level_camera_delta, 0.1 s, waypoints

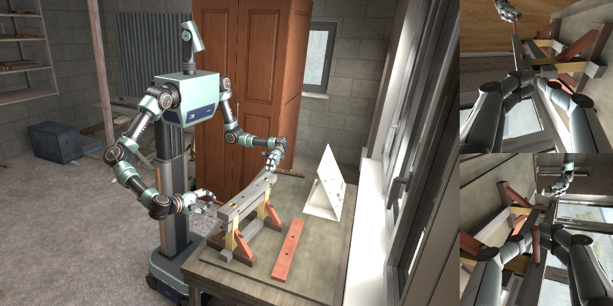R -61 669 1045, 74 25 63, 13 -97 23, 6, tips 0 -13 145, 12 10 147, -12 10 147. L 217 676 1342, -39 26 -88, 14 97 22, 3, tips 0 10 146, 12 -10 147, -12 -10 146. Base. Camera 915, 1 40 92, 100 -3 0

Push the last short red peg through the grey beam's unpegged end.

R504500496501500500494t500511496i500492497m500491497 L501500500501500500499t500500500i500501500m500500500 B500500500
